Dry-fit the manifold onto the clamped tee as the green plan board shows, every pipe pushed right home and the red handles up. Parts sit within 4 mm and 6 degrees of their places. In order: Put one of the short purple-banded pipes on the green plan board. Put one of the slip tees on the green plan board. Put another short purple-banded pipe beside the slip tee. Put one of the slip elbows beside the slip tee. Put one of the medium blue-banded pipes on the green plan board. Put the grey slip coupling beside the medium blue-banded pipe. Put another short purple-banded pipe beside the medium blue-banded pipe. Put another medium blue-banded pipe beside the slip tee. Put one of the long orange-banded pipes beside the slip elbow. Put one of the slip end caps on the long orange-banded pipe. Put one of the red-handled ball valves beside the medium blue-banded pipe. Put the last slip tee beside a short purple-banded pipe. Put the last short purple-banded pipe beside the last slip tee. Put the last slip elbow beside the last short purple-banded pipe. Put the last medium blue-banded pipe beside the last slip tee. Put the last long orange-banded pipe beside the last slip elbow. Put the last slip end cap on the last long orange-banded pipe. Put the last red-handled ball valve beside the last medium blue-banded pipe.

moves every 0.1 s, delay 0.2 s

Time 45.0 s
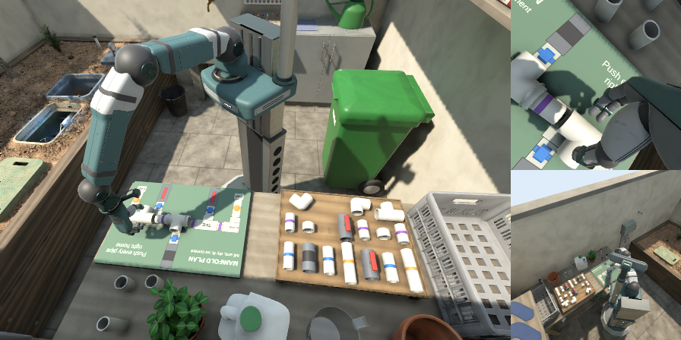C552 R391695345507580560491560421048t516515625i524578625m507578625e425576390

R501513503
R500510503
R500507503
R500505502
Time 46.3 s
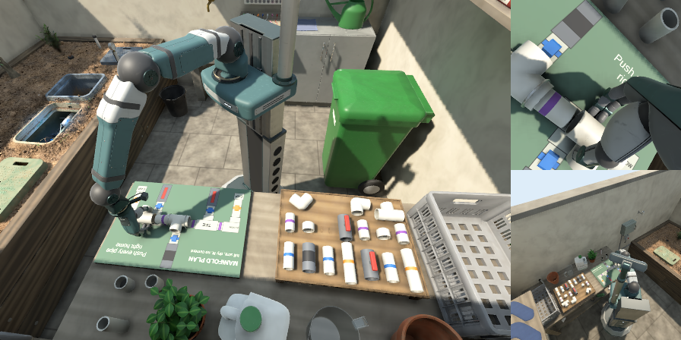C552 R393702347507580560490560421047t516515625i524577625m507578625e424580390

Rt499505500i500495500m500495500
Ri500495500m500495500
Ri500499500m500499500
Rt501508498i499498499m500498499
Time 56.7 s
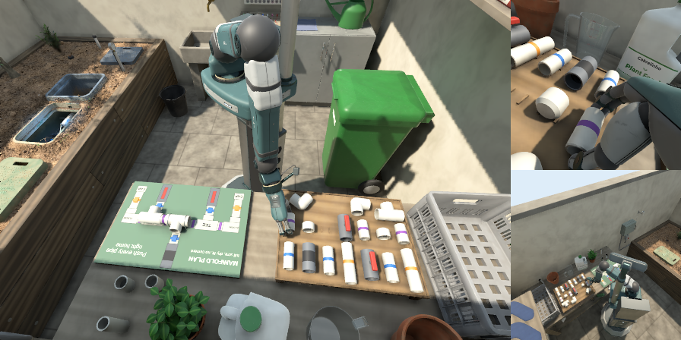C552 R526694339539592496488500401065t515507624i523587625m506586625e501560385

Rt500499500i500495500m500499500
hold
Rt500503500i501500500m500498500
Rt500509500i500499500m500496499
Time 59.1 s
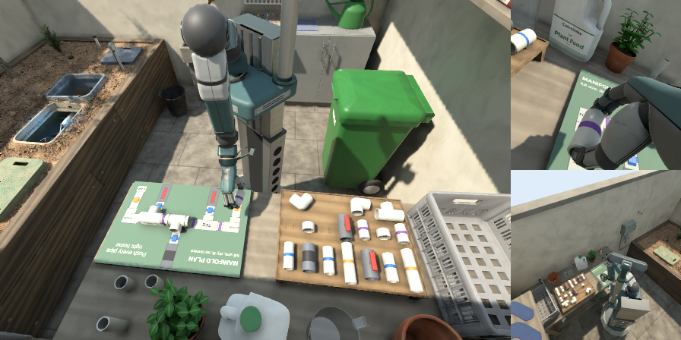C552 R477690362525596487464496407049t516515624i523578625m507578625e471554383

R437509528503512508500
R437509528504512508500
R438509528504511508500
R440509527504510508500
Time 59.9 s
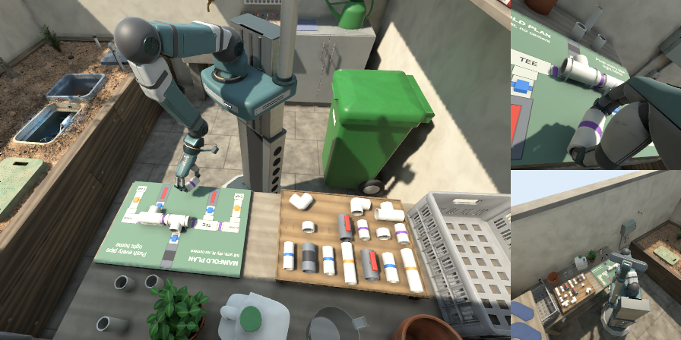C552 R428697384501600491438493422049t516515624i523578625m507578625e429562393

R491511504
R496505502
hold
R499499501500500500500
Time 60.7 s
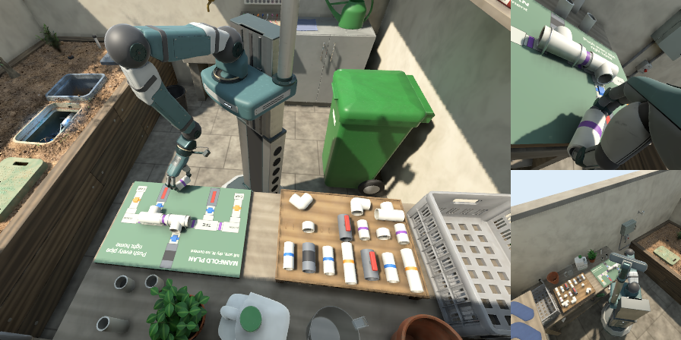C552 R418703388496600495435493424049t516515624i523578625m507578625e421567397

R500505500t502507500m498495499
hold
hold
R500501500500500500500
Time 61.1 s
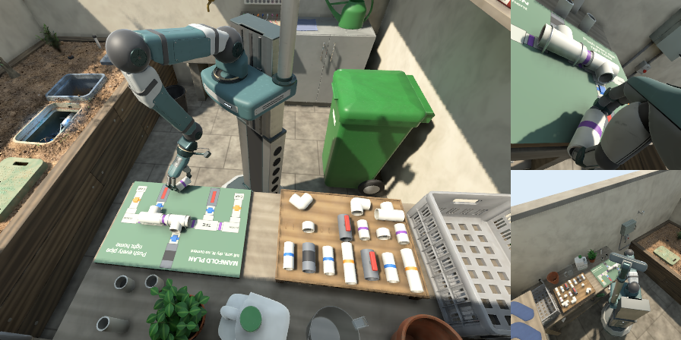C552 R418705388495600493435491425049t516515624i523578625m507578625e420570396

hold
hold
Rt500504500i500498500m500498500
Rt500501500i500500501m500500501
Rt500498500i500502500m500502500
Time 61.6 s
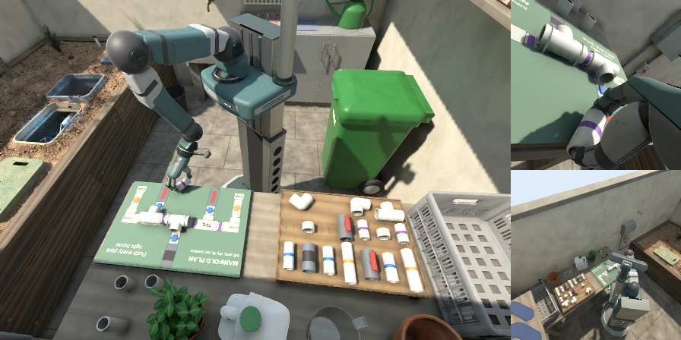C552 R418705388494600493435491425048t517514624i523578625m506578625e420570396

Rt500496500i500504500m500504500
Rt500489500i500511499m500511499
Rt499486500i500514499m500515499
Rt499490500i501510500m500510500
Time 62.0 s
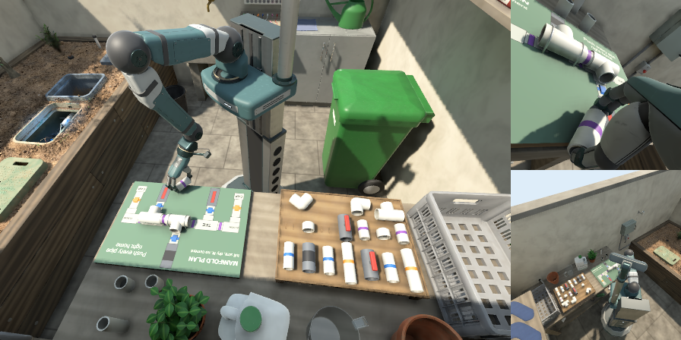C552 R418705388494600493435491424055t517511624i523581626m506581625e420570396

Rt499496500i501504500
Rt499500500
Ri500499500m500499500
hold
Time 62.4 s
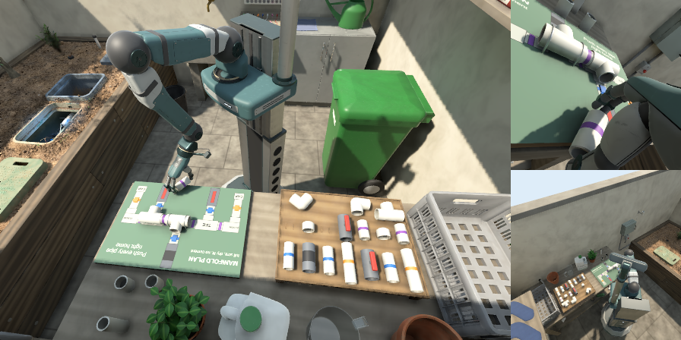C552 R418705388495600493435491424078t516500624i524593625m506593625e420570396

hold
hold
hold
R500498501
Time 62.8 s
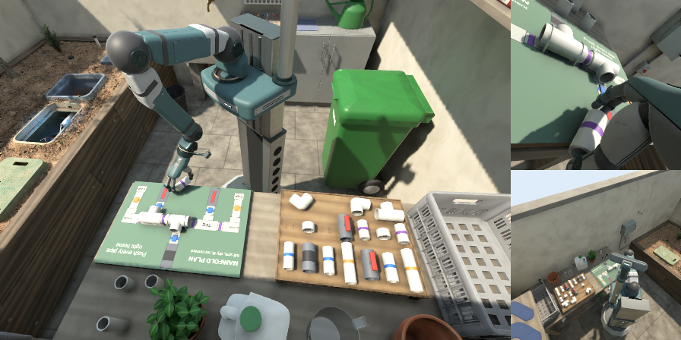C552 R418705388495600493435491425077t515501624i524593625m506592625e420570396

R500497501
R500493500
R500489499
R500485501500502499500
R499484503500505496500
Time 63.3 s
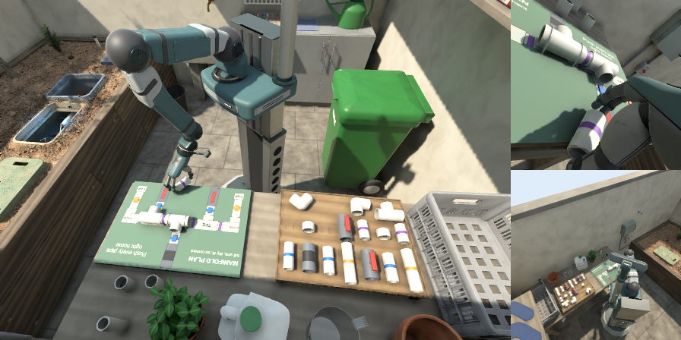C552 R418703388495600493435491425077t515501624i524593625m506592625e420569396

R498486504500511490500
R497490505500519483500
R496494506500526478500
R495496507500531477500
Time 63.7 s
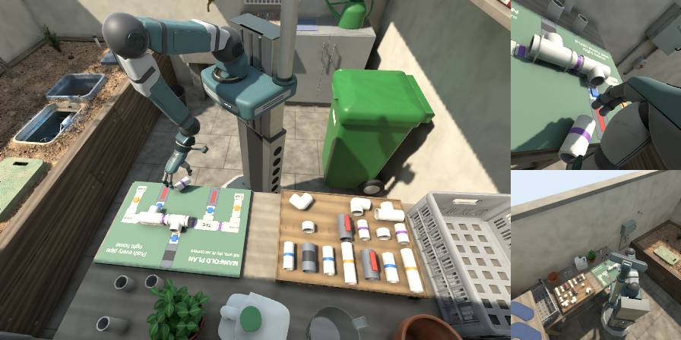C552 R418697389501600493429496430077t515501624i524593625m506592625e421560399

R495497508501533477500
R495498508502534477500
R496499508503535478500
R496499508505535480500
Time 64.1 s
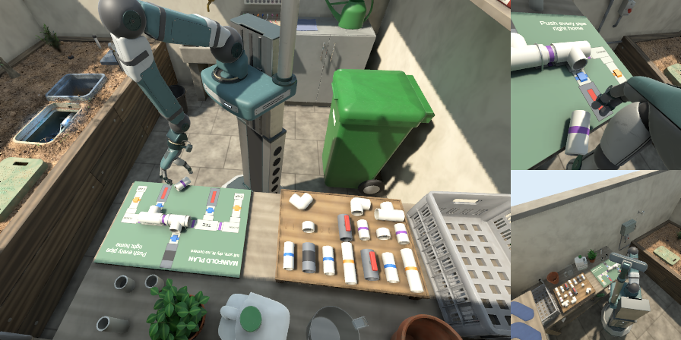C552 R418695391529595487409523465077t515501624i524593625m506592625e421552405

R496499509506535481500
R497499510507536483500
R498499510507534485500
R498499509507530488500
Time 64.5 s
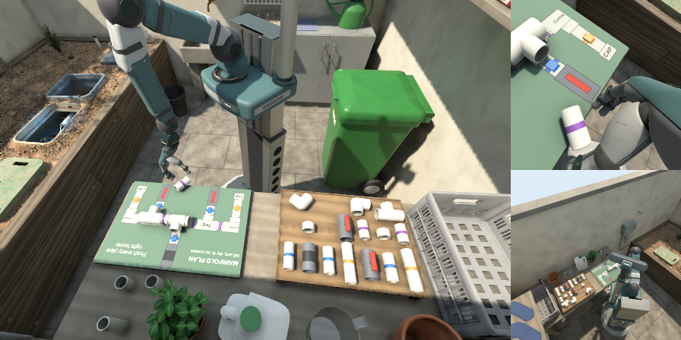C552 R417695394546585473415550513077t515501624i524593625m506592625e421548409

R499499507506520492500
R499499503503509496500
hold
R500500500500500500500
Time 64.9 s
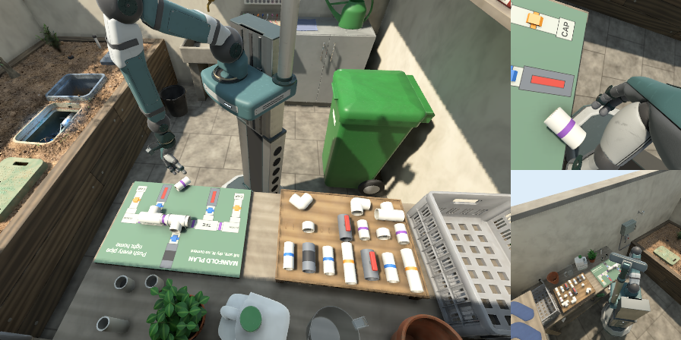C552 R417694397546580461438560550077t515501624i524593625m506592625e420547412

hold
R502507498500501500500t500507500i500495500m500495500
R505518495500502500500
R508522493500502500500i500495500m500495500
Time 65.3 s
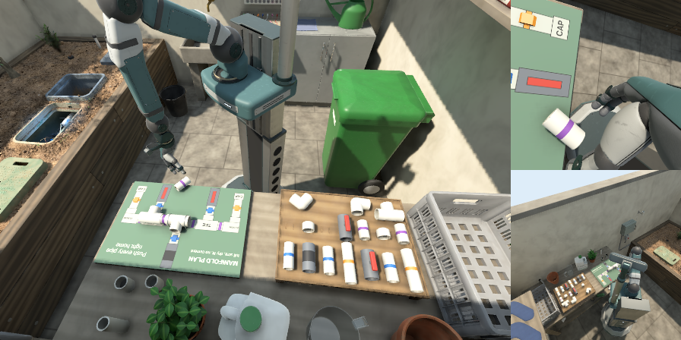C552 R416694397546580461440560552076t515501624i524592625m506592625e420547412

R508519492t500506500i500495500m500495500
R507514494t500505500i500495500m500495500
R506510496t500505500i500495500m500495500
R503506497t500505500i500495500m500495500
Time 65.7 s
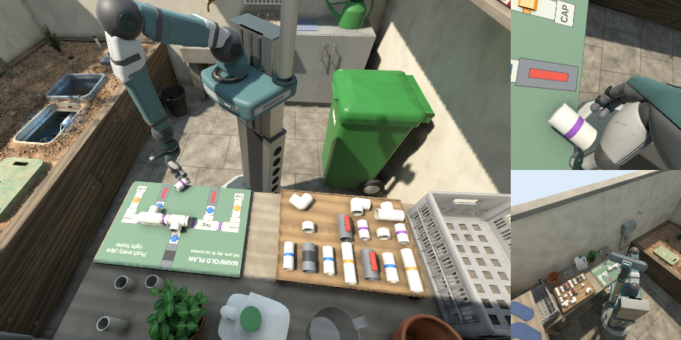C552 R419702394545580460441560554062t515509624i524586625m506585625e419554406

R502503498t500504500i500495500m500495500
R501502499t500504500i500495500m500495500
Rt500504500i500495500m500495500
R500500500t500504500i500495500m500495500
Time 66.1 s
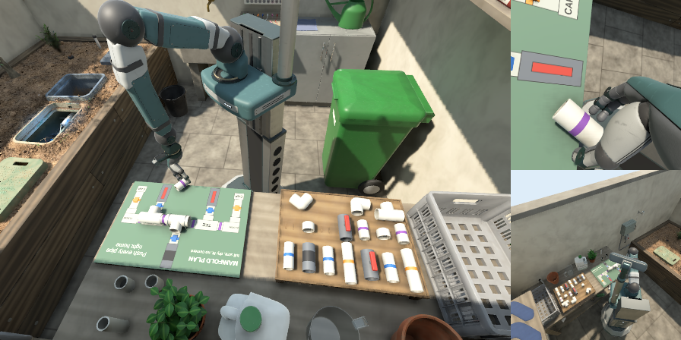C552 R421705393545580460441560553050t515514624i524580625m506579625e419557404

Rt500504500i500495500m500495500
Rt500503500i500495500m500495500
Rt500504500i500495500m500495500
Ri500495500m500495500
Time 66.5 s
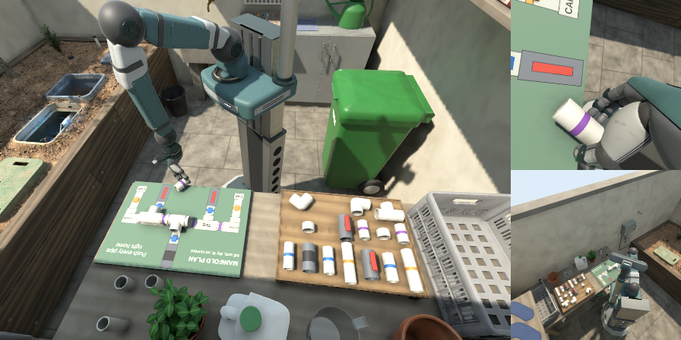C552 R421705393545580460441560553040t515519624i524574625m506573625e419557403

Rt500504500i500495500m500495500
Rt500504500i500495500m500495500
Rt500499500i500495500m500495500
Rt500506499i500497499m500498499
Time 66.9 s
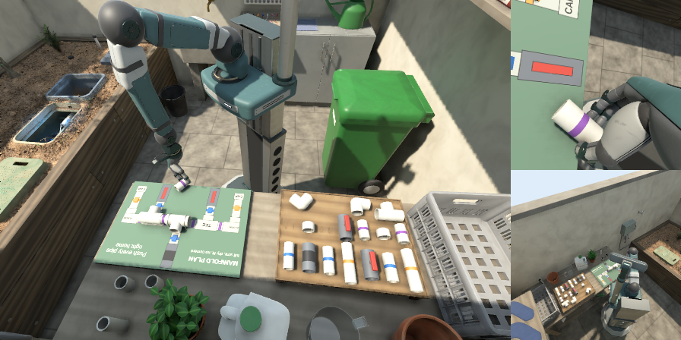C552 R421705393545580460441560553031t515522624i524568625m506568625e419557403

Rt501519496i499493498m500493497
Rt503532490i498488496m500489495
Rt503532489i498486495m499487494
Rt503532489i498483495m499484494
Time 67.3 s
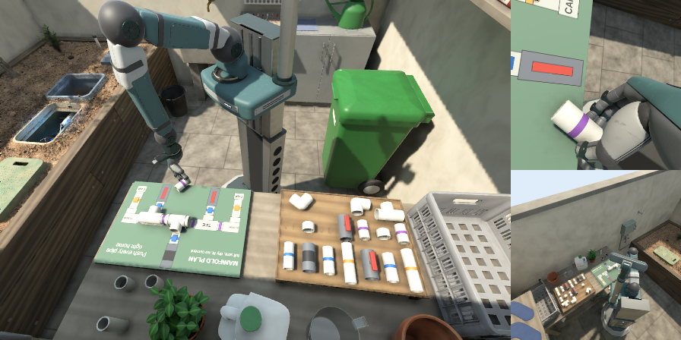C552 R421705393545580460441560553028t515523624i524566625m506566625e419557403

hold
hold
hold
hold
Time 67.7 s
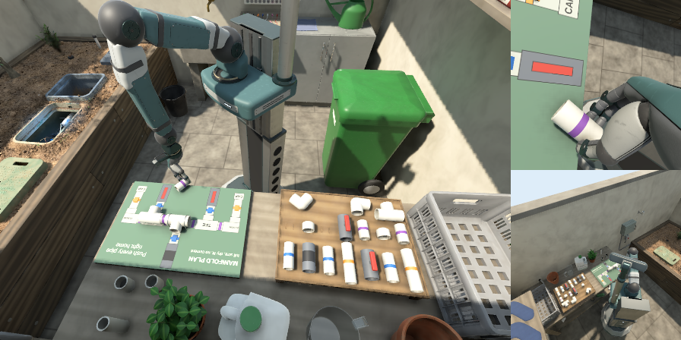C552 R421705393545580460441560553027t515524624i524566625m506566625e419557403

R498489499
R495478496500499500500
R484471486500489500500
R472470476500477500500
R462472468500466500500
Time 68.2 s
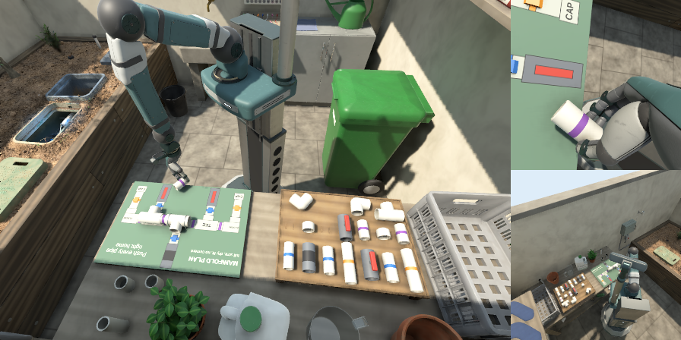C552 R420700392545580460440560553027t515524624i525566626m506566625e421553405

R459477465500459500500
R460481465500456500500
R464484467500455500500
R466485468500455500500t504532488
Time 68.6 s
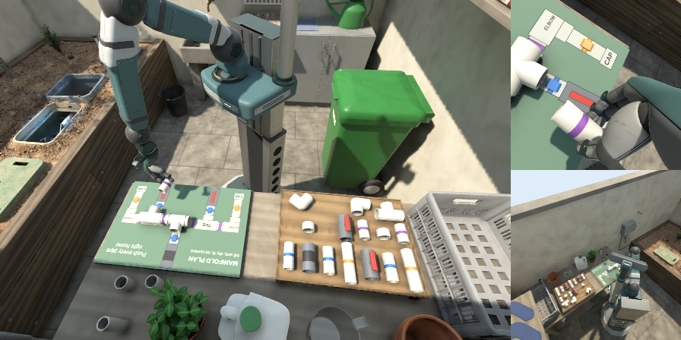C552 R406689381558580483423560522027t515524624i525566626m506566625e422547409

R468486469500455500500
R468487468499455500500
R468488469499456500500
R467493468499456500500
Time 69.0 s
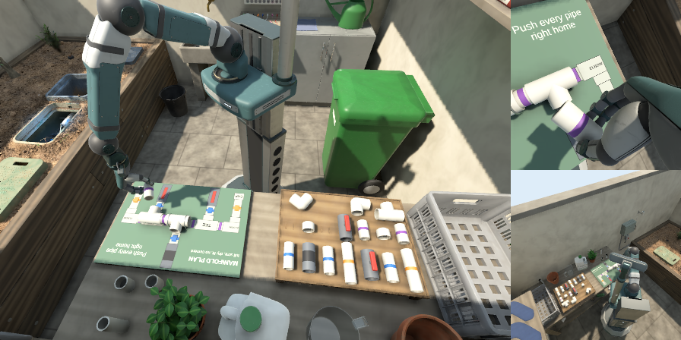C552 R392682369557579522426561472027t515524624i525566626m506566625e420552406

R467500467499456500500
R470518469499457500500
R476535475499460500500
R487544485499470500500
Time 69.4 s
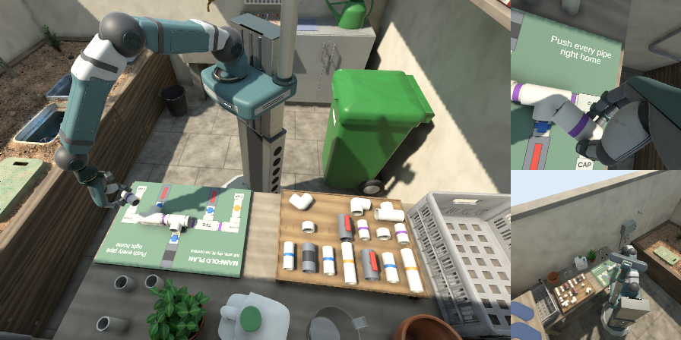C552 R378680356533579551457561433027t515524624i525566626m506566625e418565401

R495542493499481501500
R500533498499491501500
R501523499
R500512500
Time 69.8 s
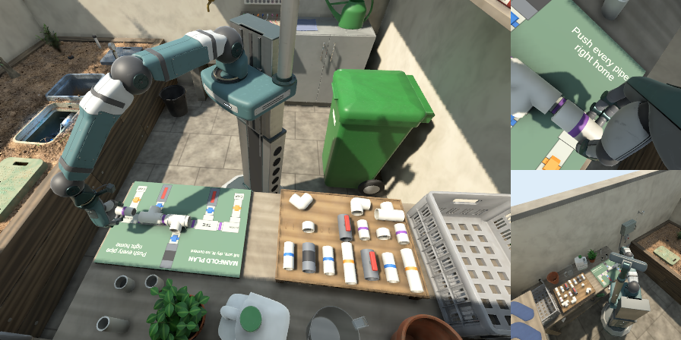C552 R370695349508579560491561421027t515524624i525566626m506566625e415587396

R500504500
R500500500
hold
R500500500
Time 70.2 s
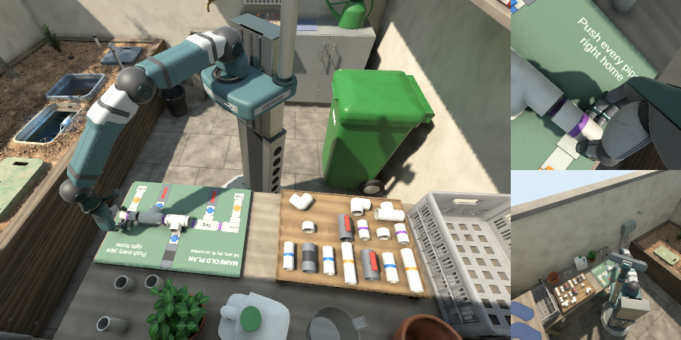C552 R370702349506580560492560421027t515524624i525566626m506566625e415593395

R503503501
R506505501
R507504500500501500500
R505502500
